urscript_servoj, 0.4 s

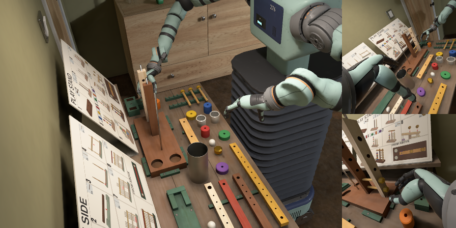R joints 51 58 -78 90 61 7 75, 520 -132 97, 1 86 -51, 100 -1 1, 28, tips 13 19 105, 18 59 105, 3 60 106. L joints -20 71 28 133 113 -67 21, 327 313 262, 2 -31 -95, -88 45 -16, 81, tips 13 10 103, 18 -89 104, 3 -90 105. Torso joints 308. Base. Camera 691 941 882, -18 -75 -64, -95 30 -9
servoj([0.8863, 1.0076, -1.3681, 1.5709, 1.0653, 0.1164, 1.3065]) # right
rq_move(166) # right
set_thumb([0.013, 0.019, 0.105]) # right
set_index([0.018, 0.059, 0.105]) # right
set_middle([0.003, 0.060, 0.106]) # right
servoj([-0.3448, 1.2366, 0.4848, 2.3285, 1.9669, -1.1736, 0.3685]) # left
rq_move(0) # left
set_thumb([0.013, 0.010, 0.103]) # left
set_index([0.018, -0.089, 0.104]) # left
set_middle([0.003, -0.090, 0.105]) # left
set_torso([0.308])
set_base([0.000, 0.000, 0.0000])

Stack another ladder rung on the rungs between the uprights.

servoj([0.6536, 1.1867, -1.3068, 1.7857, 1.0800, 0.2422, 1.1188]) # right
rq_move(164) # right
set_thumb([0.013, 0.018, 0.105]) # right
set_index([0.018, 0.060, 0.105]) # right
servoj([-0.3423, 1.2394, 0.4845, 2.3272, 1.9678, -1.1735, 0.3700]) # left
set_base([0.000, 0.000, -0.0002])
